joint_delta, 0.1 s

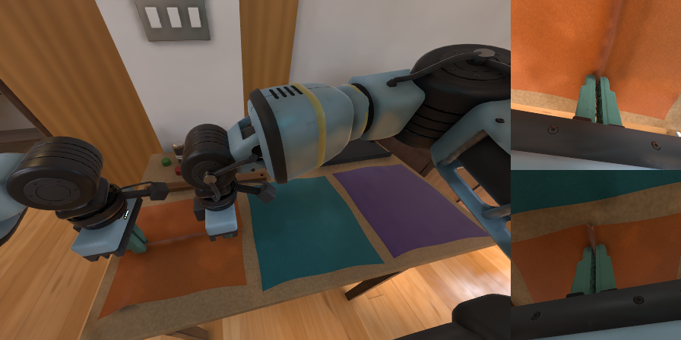R joints 144 12 -103 105 -77 77 0, 445 9 13, 0 0 -100, -100 -1 0, 3. L joints 133 48 -92 123 93 -90 -15, 449 189 13, 0 1 -100, -100 0 0, 4. Torso joints 224. Base. Head -11 43. Camera 250 -17 368, 72 -15 -68, -20 -98 0

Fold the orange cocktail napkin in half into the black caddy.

R498500498499497498499497 L497500497499496501499503 B500500500
